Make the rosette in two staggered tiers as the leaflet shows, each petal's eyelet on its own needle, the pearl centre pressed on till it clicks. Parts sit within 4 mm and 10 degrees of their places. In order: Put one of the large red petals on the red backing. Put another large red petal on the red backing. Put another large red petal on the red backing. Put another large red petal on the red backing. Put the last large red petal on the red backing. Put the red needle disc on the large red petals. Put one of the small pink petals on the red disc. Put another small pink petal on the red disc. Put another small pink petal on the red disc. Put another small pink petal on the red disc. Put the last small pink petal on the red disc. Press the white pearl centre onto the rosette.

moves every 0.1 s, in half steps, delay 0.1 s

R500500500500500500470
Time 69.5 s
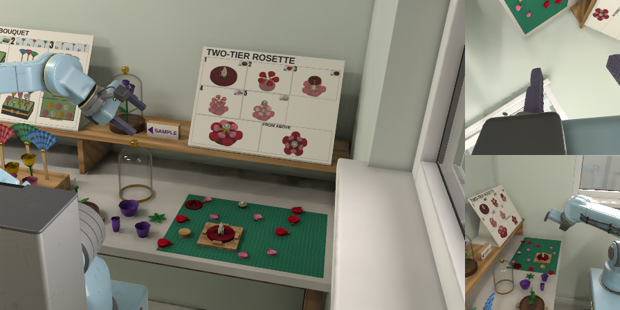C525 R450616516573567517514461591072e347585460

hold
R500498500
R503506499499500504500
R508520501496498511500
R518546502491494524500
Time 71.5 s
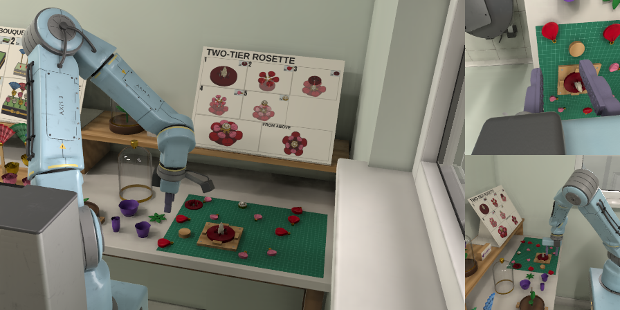C525 R469672517485599501504500600042e416567513

R502566501499496515500e541554558
R494550500e507550545
R493538502e494544534
R494528500e497528520
R494518500e501514509
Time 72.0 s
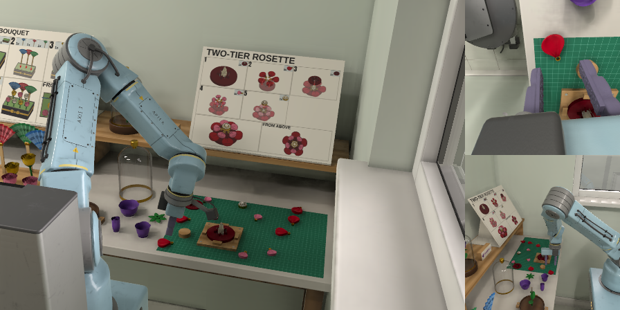C525 R468686517478598500502500600042e421579525

R498508499e503506503
R500502500e502502501
Re499502502
hold
hold
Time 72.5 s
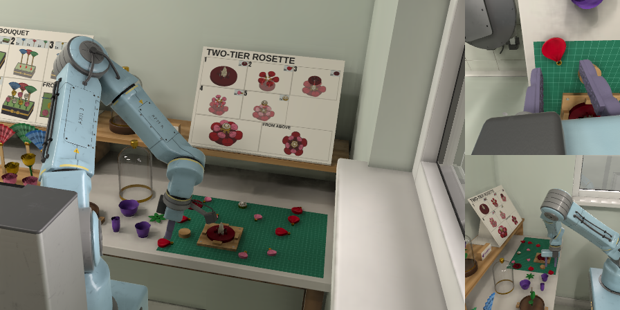C525 R468687517478598500502500600042e421580526

R498502499
R496504499499500502500e493512506
R492510499e487522512
R489516500e484526515
R487520500500502500500e489522513
R487522500499502502500e493520512
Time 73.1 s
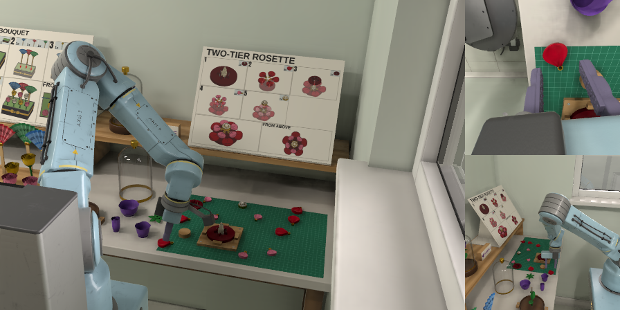C525 R466690517478597500502501600042e418585528

R489520500e494520511
R492522499e491524514
R494518500e491526514
R496512500e490522511
R497506501e491516507
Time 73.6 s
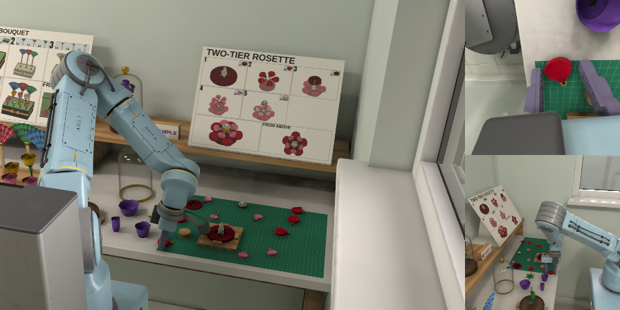C525 R463695517477597500503501600042e415591532

R499502502
R501500503
R501500503
hold
R500500500500500500486
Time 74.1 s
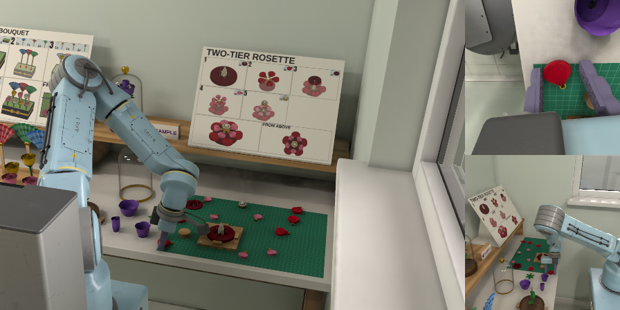C525 R463695517477597500503501600042e415592532

hold
hold
hold
hold
hold
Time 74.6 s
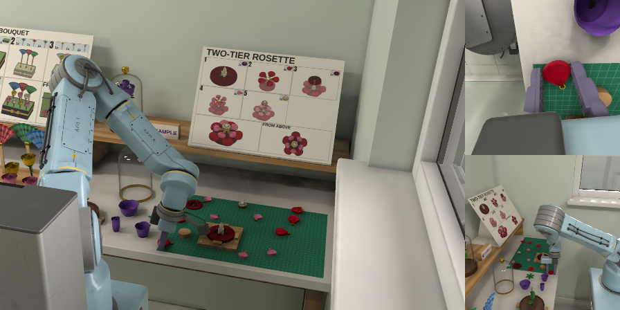C525 R463695517477597500503501600032e415592532

hold
R500500500500500500490
hold
hold
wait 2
R500492500
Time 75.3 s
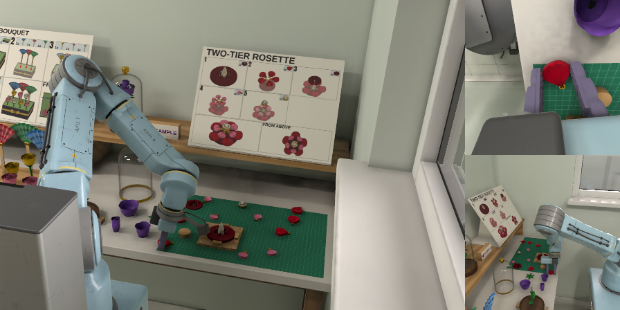C525 R463695517477597500503501600032e415592532

R500482500500502500500
R506472502499508497500
R511468506497518497500
R519474513495534496500
R527484520496548494500
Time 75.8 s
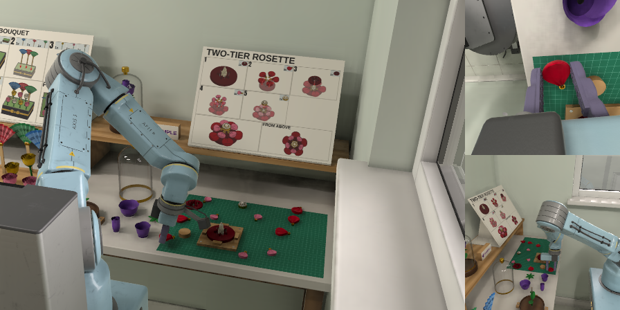C525 R466689519479598501518503598032e414587529

R533492527496558492500
R536494530496566492500
R539494534498568495500
R539496534498568495500
R540498536500568496500
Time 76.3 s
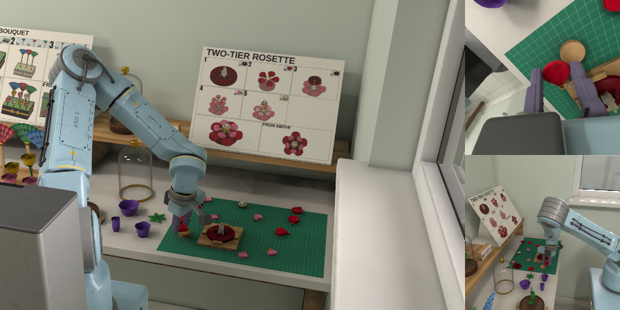C525 R476687527488599508571503570032e418586529

R539498538501568496500
R540496536503568497500
R541496539503568497500
R543496539505568498500
R546496536509568499500
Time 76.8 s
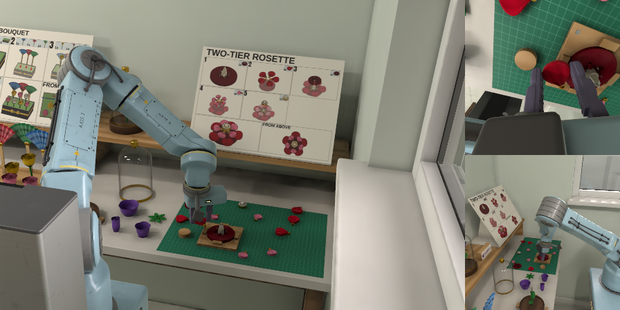C525 R486687537498599514598500519032e422587530

R548494533510566502500
R547496528508560501500
R540500519508548501500
R530506511506536500500
R521510501504520501500
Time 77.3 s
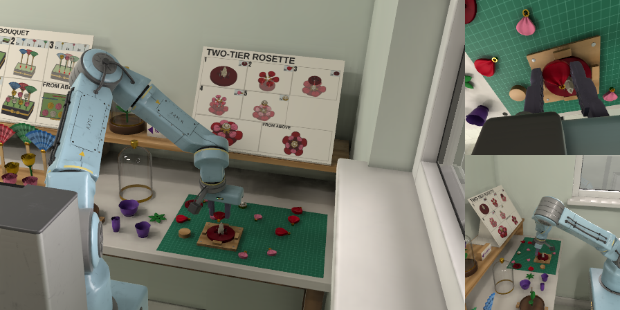C525 R498686544507598520594501465032e428589532

R511510498502508501500e505516508
Re497514508
R500502500
hold
hold
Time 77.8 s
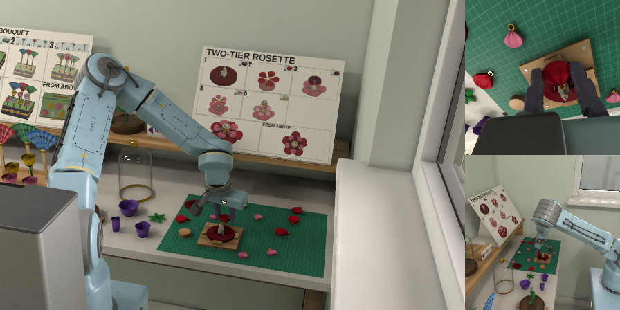C525 R500688543508597521591501459032e429591533

R498500499498500499500
hold
R498502499498500499500
R500506500498502499500
R500510500
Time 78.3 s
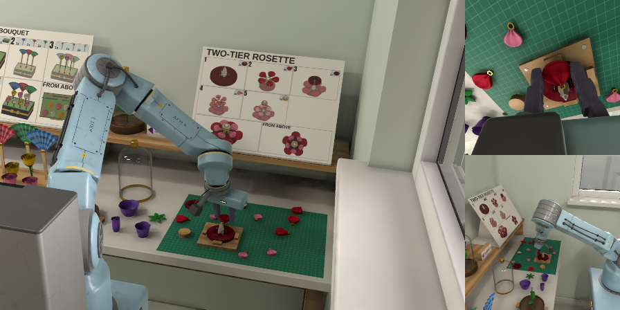C525 R500688543508598519591500459032e428592533

R500514500
R500514500
R500514500
R500510500
R500506500
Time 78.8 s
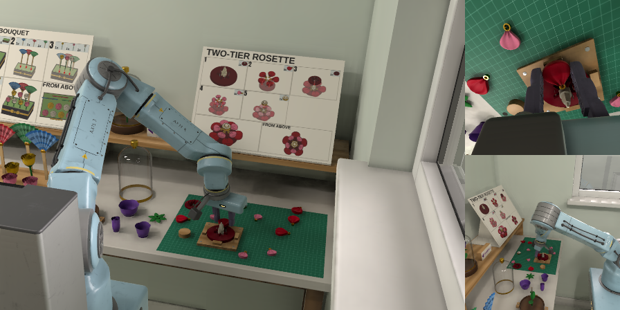C525 R500692543509598519591500459032e429594535

hold
hold
Re505496498
Re511484493
hold
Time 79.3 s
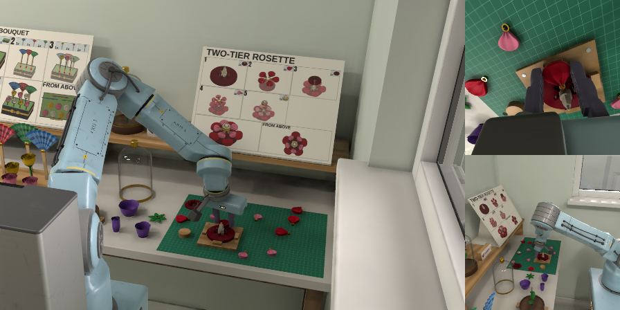C525 R500692543509598519591500459032e430593534

R500500500500500500500e506492496
Re503496497
hold
hold
R500500500500500500510
R500502500500500500507
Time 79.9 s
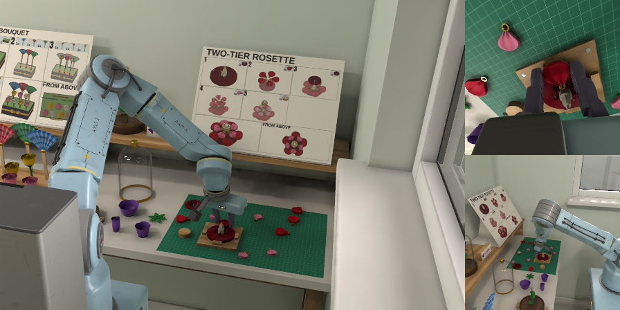C525 R500692543509598519591500459032e430592533

hold
R500500500
hold
R499498502e493504502
R497496501e488508504
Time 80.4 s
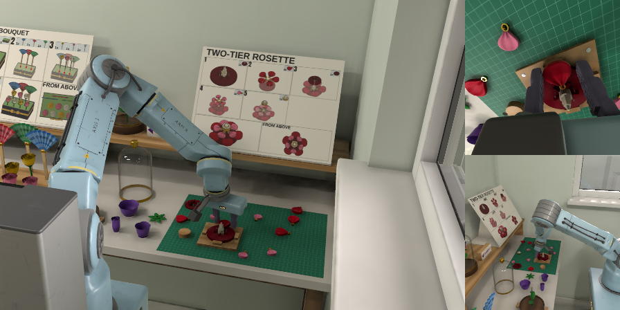C525 R500692543509598519591500459039e430592534

R497490501e486508503
R498484499501496498500e485502501
R494480500499490497500
R487480500496480494500
R478488501493464489500
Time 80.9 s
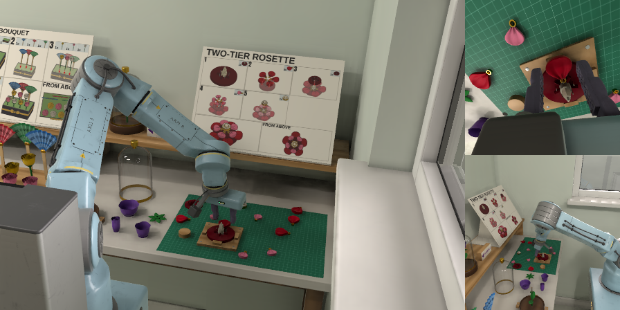C525 R498688543510598519594497467039e425592533

R473496498490452486504
R468502499487444483500
R468502501487438483500
R466504500487436484500
R468502499485436484500
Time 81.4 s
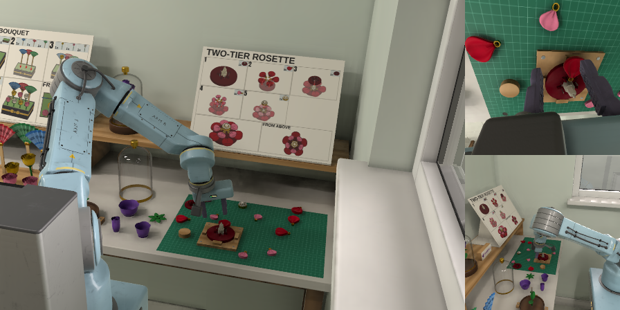C525 R490687543515598515596482521043e412595533

R468502499485436484500
R470502500485436484500
R472502500482436485500
R473500503482438485500e451530495
R475498504481438487500e451530495
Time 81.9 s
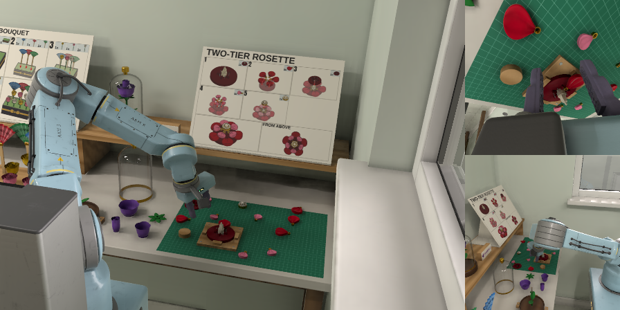C525 R482688543522597510563478575043e398602532

R475498504481438487500
R476498506479436488500
R478498507479438488500
R478498509480442490500
R480498508482448491500e477500487
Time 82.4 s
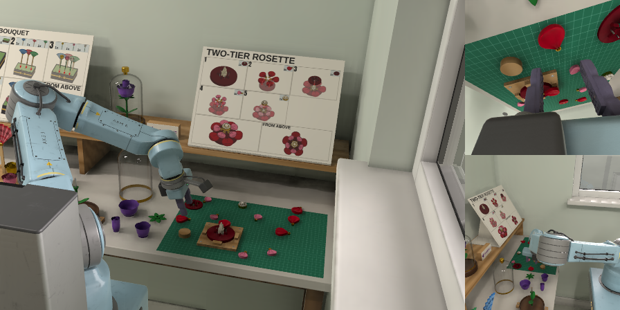C525 R475687545528596506503493600043e386608530

R485504507486458493500e489492490
R490508505489472496500
R495510502494486498500
R499508502498494499500
R500504500
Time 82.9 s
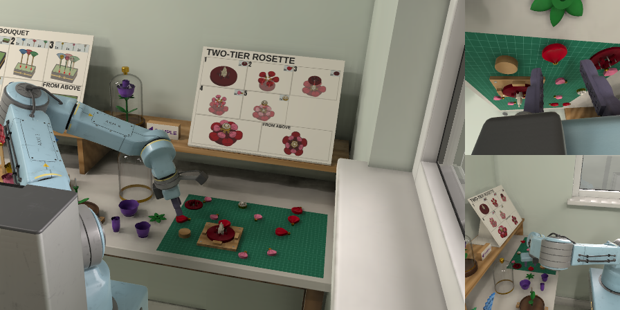C525 R473689546530595505484500599043e384609528

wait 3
R499500502
R497500501 B500500499
R495500502 B500500498
R493500502500498500500 B500500496
R490500503 B500500494
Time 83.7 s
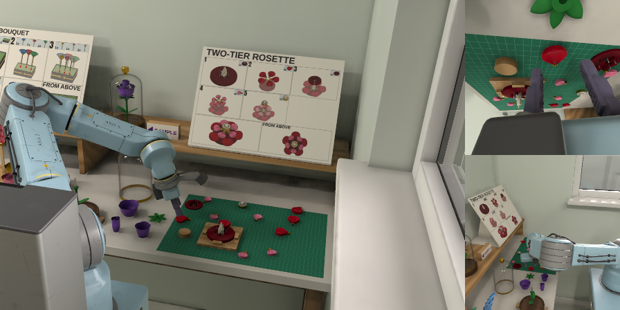C525 R473689546529595505484500599043e384609528

R488500504500498500500 B500500493
R487500506500496500500 B500500492
R485500507500496500500 B500500491
R483500506500496500500 B500500490
R480500508500496500500 B500500488
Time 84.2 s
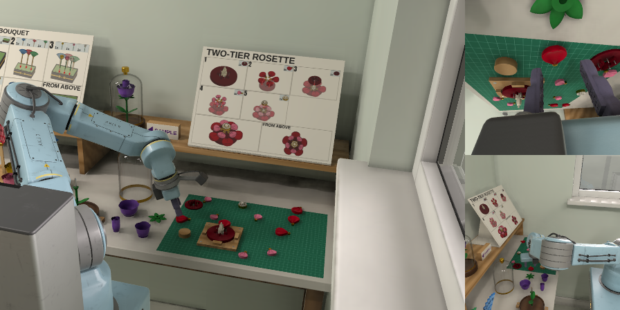C525 R473689546529595505484500599043e384608528

R478500509500494500500 B500500487
R476500508500494500500 B500500486
R473500509500494500500 B500500484
R472500511500494500500 B500500483
R471500510500492500500 B500500482
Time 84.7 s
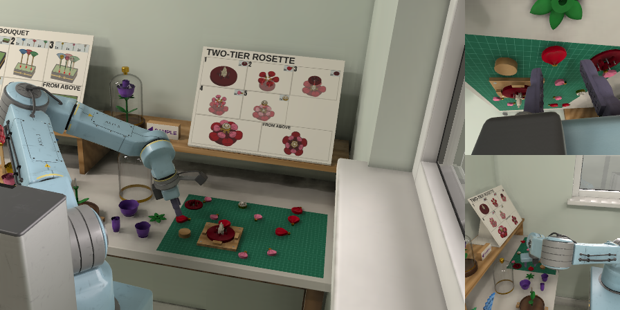C525 R473689547530595505484500599043e385608527

R469500510500492500500 B500500482
R468500512500492500500 B500500481
R465500513500492500500 B500500480
R464500512500492500500 B500500479
R464500512500492500500 B500500478
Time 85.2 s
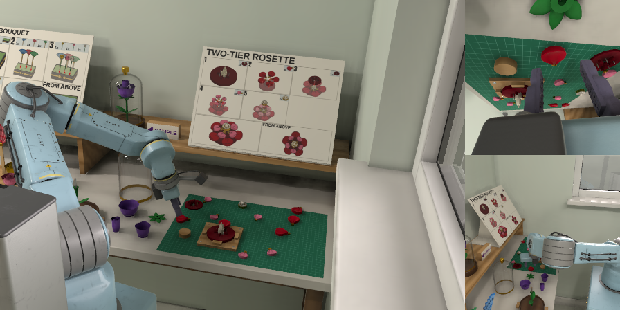C525 R473689546530595505484500599043e385607526

R464500512500490500500 B500500477
R461500513500490500500 B500500477
R461500513500492500500 B500500477
R460500515500492500500 B500500476
R460502515500490500500 B500500476
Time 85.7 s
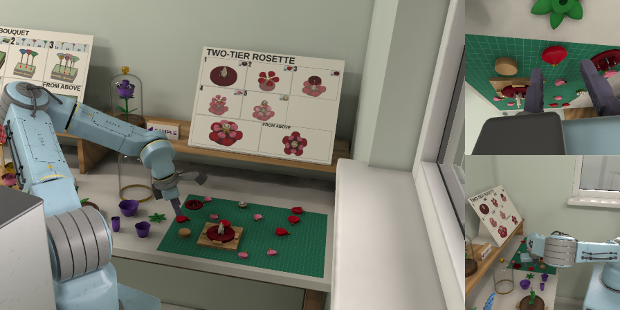C525 R473689546530595504484500599043e385607525

R458500514500490500500 B500500476
R458500514500490500500 B500500476
R458500514500490500500 B500500476
R458500514500490500500 B500500475
R459500513499490502500 B500500475
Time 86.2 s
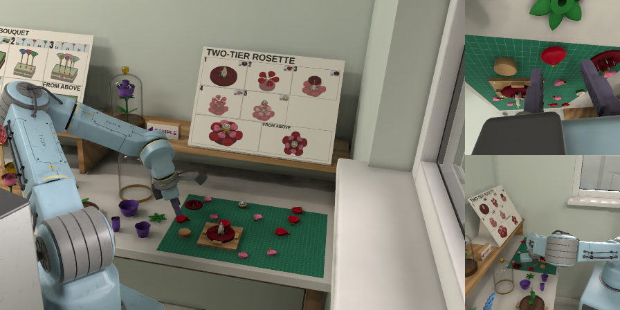C525 R473689546530595505484500599043e386606524

R461500513499490502500 B500500476
R460500515500490500500 B500500476
R460500515500490500500e466506481 B500500477
R461500513500492500500 B500500477
R462500511500492500500 B500500477
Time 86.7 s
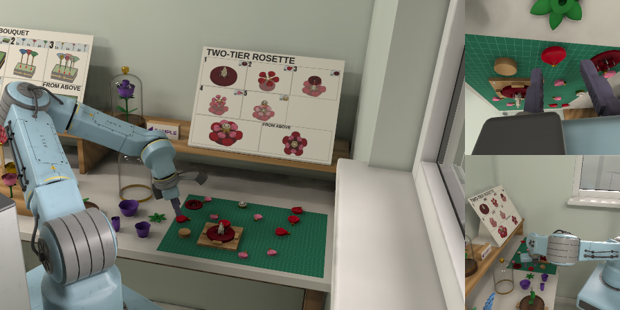C525 R473689546529595504484500599043e386606523

R463500514500490500500 B500500477
R465500513500492500500 B500500479
R465500513500492500500 B500500480
R465500513500492500500 B500500480
R468500512500492500500 B500500480
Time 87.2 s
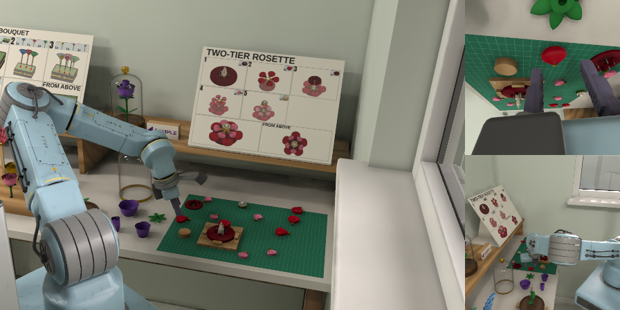C525 R473689547529595504484500599043e387606521

R471500510500492500500 B500500482
R471500509500494500500 B500500483
R473500509500494500500 B500500484
R475500510500494500500 B500500485
R478500509500494500500 B500500486
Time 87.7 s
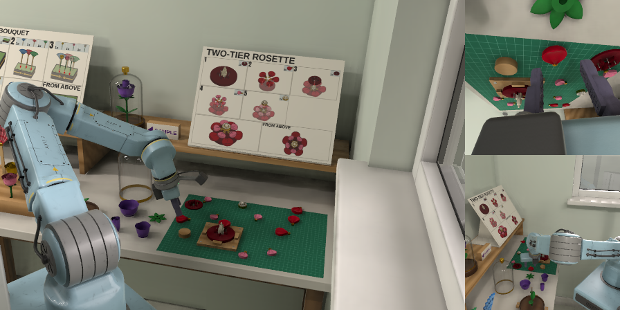C525 R473689546530595504484500599043e388606520

R480500508500494500500 B500500488
R483500506 B500500489
R483500506500496500500 B500500490
R485500505 B500500491
R488500504502498501500 B500500493
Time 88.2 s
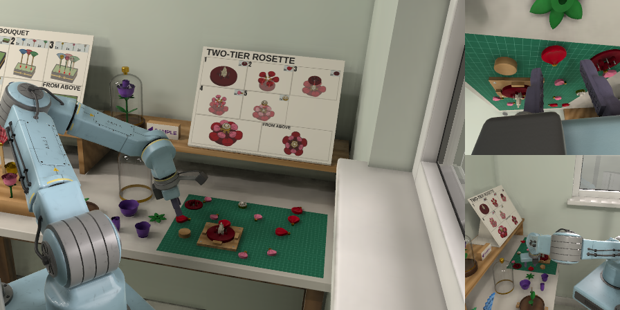C525 R473689546530595504484500599043e388606520

R490500503500498500500 B500500494
R493500502500498500500 B500500495
R495500502 B500500497
hold
hold
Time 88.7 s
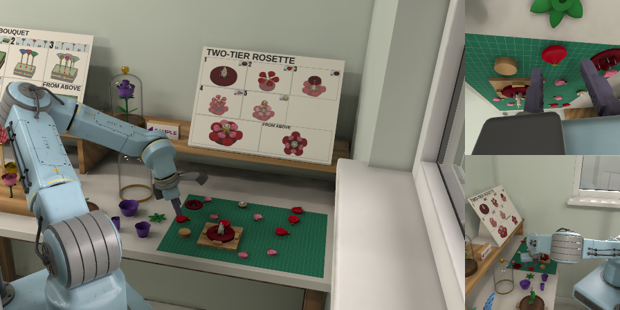C525 R473689546529595505484500599043e388605520

hold
R500504500
R501508498498502499500
R501516496497504501500
R501522496497504501500
R504522500
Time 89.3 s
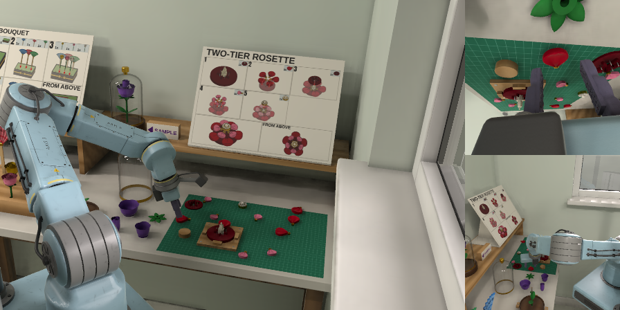C525 R473692546529596503487501599043e389607521

R504520501
R504516500
R504510501
R501504503
R499500504
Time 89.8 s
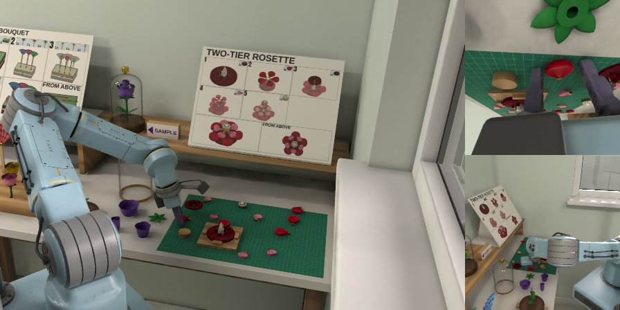C525 R474695546529596502487502599043e390610522

R499500504
R499500502500500500485
hold
hold
hold
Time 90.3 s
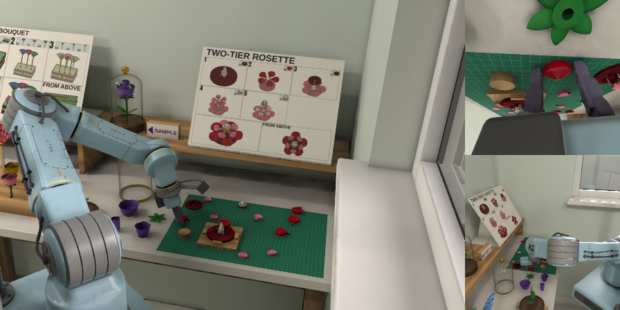C525 R474695546529596502487502599033e390610522

hold
hold
R500500500500500500490
hold
hold
hold
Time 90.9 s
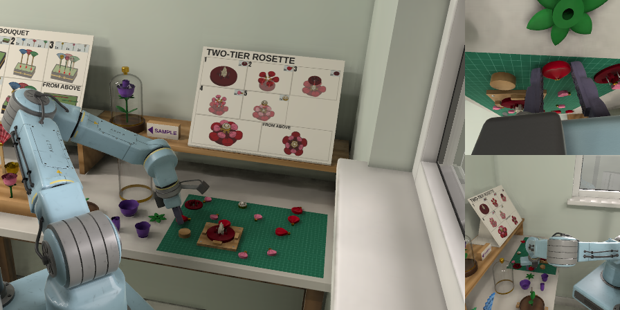C525 R474695546529596502487502599032e390610522

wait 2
R500494500
R502488501
R503476497500498500500
R507466492500494500500
R521460478499486502500
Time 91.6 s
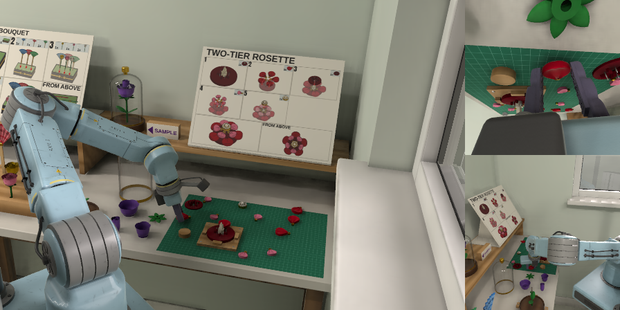C525 R474692546529596503486501599032e390606521

R535464462499476502500
R548474450499466502500e533482510
R555484444499460502500e542492520
R558494442500460500500
R561500439501458498500
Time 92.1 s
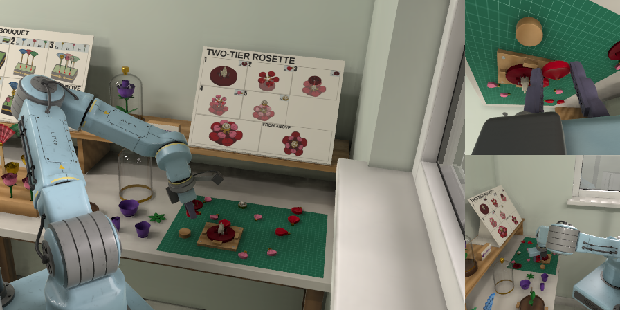C525 R487684533525596511455501589032e400601524

R555506444501460498500
R544512456501468498500
R527516472501478498500
R514514486500488500500
R504510495
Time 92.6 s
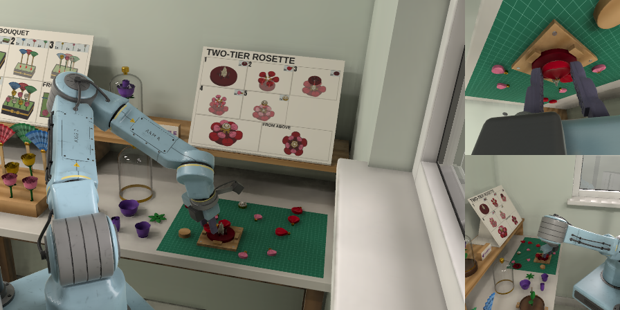C525 R497687522522596518434501575032e415602530

hold
hold
hold
hold
R499500502498498499500
R499502504
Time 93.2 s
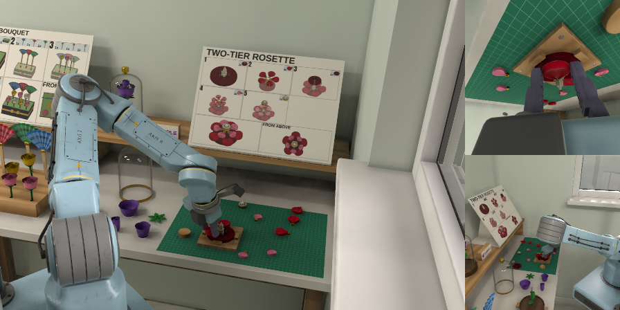C525 R497688522522596518433501574032e415603530

R499504504
R499508502
R500512500
R500514500
R500512500
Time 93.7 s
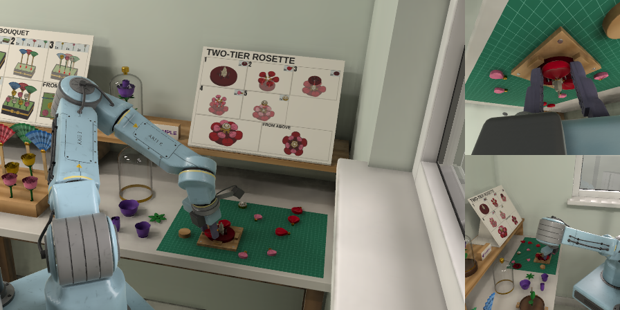C525 R497690523522596518433502574032e415605531

R500508500
R500506500
hold
hold
R500500500500500500510
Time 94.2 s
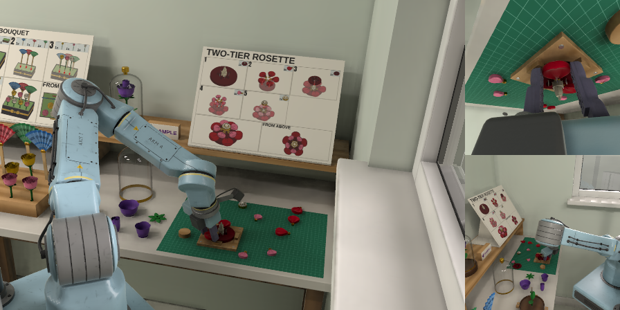C525 R497691523522596518433502574032e415605531

R500500500500500500507
hold
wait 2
R501498498
R501496498
R501492498
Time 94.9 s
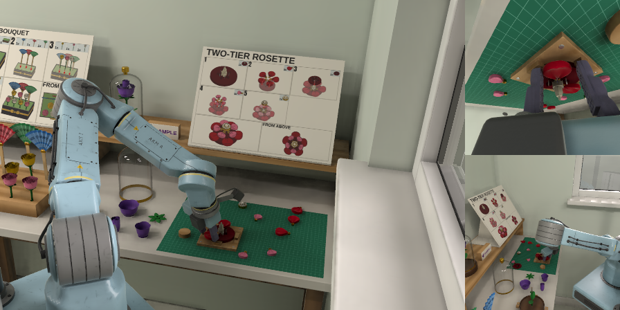C525 R497691523522596518433502574039e415605531

R502486501
R508472503
R518462509501498498503
R540462519503492497500e525486501
R563470532505488498500
